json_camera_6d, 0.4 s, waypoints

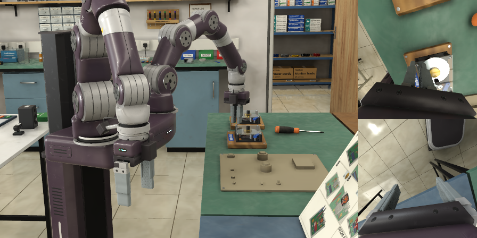R -93 158 1031, 2 97 23, 41 -22 89, 94. L 239 5 1956, 2 97 23, 87 9 -48, 15. Base. Camera 529, -2 -97 -23
{"right": {"position": [-0.093, 0.158, 1.031], "rotation": [-0.913, -0.078, 0.399, 0.406, -0.219, 0.887], "gripper": 0.094}, "left": {"position": [0.239, 0.005, 1.956], "rotation": [0.487, -0.213, 0.847, 0.873, 0.094, -0.478], "gripper": 0.015}, "base": [0.000, 0.000, 0.000]}

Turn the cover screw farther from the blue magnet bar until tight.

{"right": {"position": [-0.093, 0.158, 1.030], "rotation": [-0.913, -0.077, 0.400, 0.406, -0.220, 0.887], "gripper": 0.094}, "left": {"position": [0.217, -0.062, 1.927], "rotation": [0.176, -0.234, 0.956, 0.984, 0.020, -0.176], "gripper": 0.063}, "base": [0.000, 0.000, 0.000]}
